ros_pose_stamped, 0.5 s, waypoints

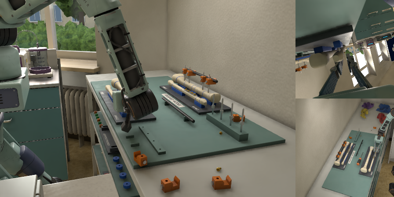R 404 -19 83, 3 98 -21, -100 3 -1, 16. Base. Camera 190 -914 357, 32 90 -29, 94 -34 0
pose: {position: {x: 0.4042, y: -0.0190, z: 0.0826}, orientation: {x: -0.542, y: 0.557, z: 0.436, w: 0.453}}
gripper: {position: 0.0164}
base: {forward: 0.0000, left: 0.0000, turn_left: 0.000}

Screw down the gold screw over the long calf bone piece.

pose: {position: {x: 0.4056, y: -0.0005, z: 0.1172}, orientation: {x: -0.751, y: 0.366, z: 0.230, w: 0.499}}
gripper: {position: 0.0244}
base: {forward: -0.0001, left: 0.0000, turn_left: 0.000}
